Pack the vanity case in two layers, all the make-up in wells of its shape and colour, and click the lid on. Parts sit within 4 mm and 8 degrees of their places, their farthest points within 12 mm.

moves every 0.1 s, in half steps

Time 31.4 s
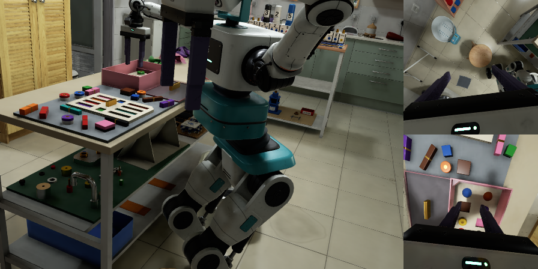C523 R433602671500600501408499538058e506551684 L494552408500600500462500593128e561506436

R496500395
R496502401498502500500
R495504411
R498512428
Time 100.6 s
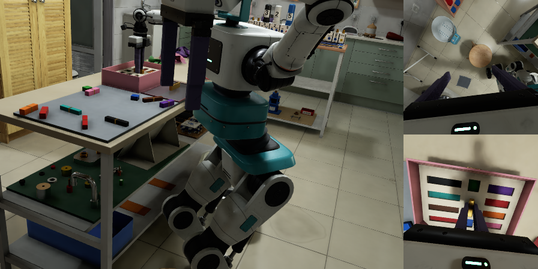C523 R436616695501600500541500591023e510547684 L494553408500600500462500593128e561505436

R498500500
hold
R500500500
hold
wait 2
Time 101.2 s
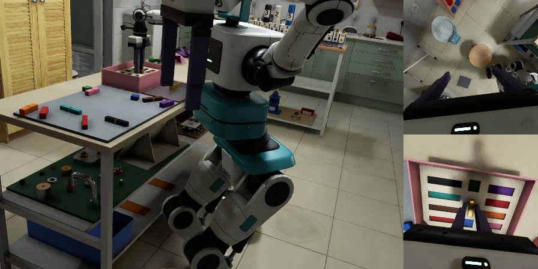C523 R436616695501600500541500591025e510547684 L494553408500600500462500593128e561505436

R500480500
R500458498
R501448486500498500500e502502500
R502450472500496500520
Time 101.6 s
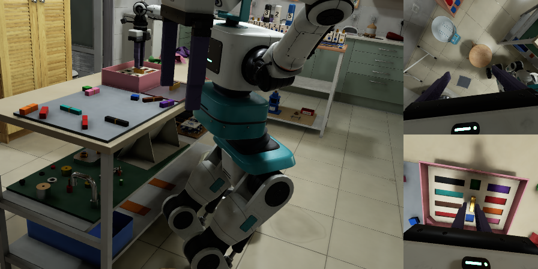C523 R436607693500600500540500592025e510546684 L494553408500600500462500593128e561505436

R504464450500494500500
R508480430500492500500
R509492412500490500500
R512500403500488500500e502504500
